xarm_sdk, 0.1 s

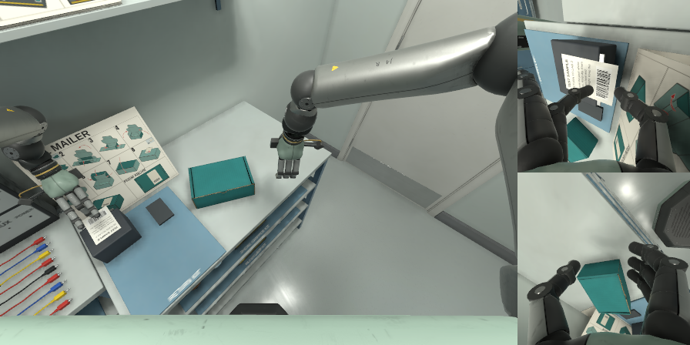R 588 -82 1026, 20 6 -98, -98 -4 -21, 70, tips 0 -44 145, 23 43 147, 0 43 146, -23 43 147. L 442 540 960, -32 -33 -89, 61 65 -46, 30, tips 0 25 145, 23 -98 133, 0 -23 147, -23 -103 129. Base. Head 0 52. Camera 132 2 1561, 61 0 -79, 0 -100 0
right.set_servo_cartesian([588.3, -82.3, 1026.0, -168.1, 2.8, -86.9])
right.set_gripper_position(472)
right.move_thumb(0.0, -44.5, 145.2)
right.move_index(23.0, 43.3, 146.7)
right.move_middle(0.0, 43.2, 146.5)
right.move_ring(-23.0, 43.3, 146.5)
left.set_servo_cartesian([442.3, 540.4, 960.5, -152.5, -0.6, 136.5])
left.set_gripper_position(200)
left.move_thumb(0.0, 24.6, 144.9)
left.move_index(23.0, -97.9, 133.3)
left.move_middle(0.0, -22.7, 146.6)
left.move_ring(-23.0, -103.0, 128.7)
base.move(0.0, 0.0, 0.0)
head.move(0.0, 52.0)

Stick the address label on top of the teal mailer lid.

right.set_servo_cartesian([587.7, -82.2, 1026.4, -168.1, 2.9, -86.9])
right.set_gripper_position(467)
right.move_thumb(0.0, -44.1, 145.2)
right.move_index(23.0, 43.1, 146.7)
right.move_middle(0.0, 43.1, 146.5)
right.move_ring(-23.0, 43.1, 146.5)
left.set_servo_cartesian([441.1, 539.7, 947.0, -152.7, -0.4, 136.5])
left.set_gripper_position(206)
left.move_thumb(0.0, 24.8, 144.6)
left.move_index(23.0, -103.9, 127.3)
left.move_middle(0.0, -23.4, 146.4)
left.move_ring(-23.0, -103.3, 129.1)
base.move(-0.1, 0.1, 0.0)
